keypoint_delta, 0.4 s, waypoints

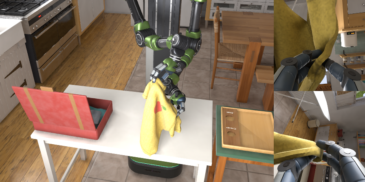R 74 774 1244, -73 39 -55, -37 -92 -16, 0, tips 0 -5 144, 12 3 147, -12 2 145. L 193 997 1243, -22 22 -95, 94 -20 -26, 0, tips 0 6 145, 12 -3 146, -12 -4 147. Base. Camera 1232, -1 56 83, 100 1 0

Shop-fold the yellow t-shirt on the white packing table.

R384502548571493436577493431t500528481i500475485m500479488 L505397487506510502516527505t500469479i500522487m500527484 B500500500
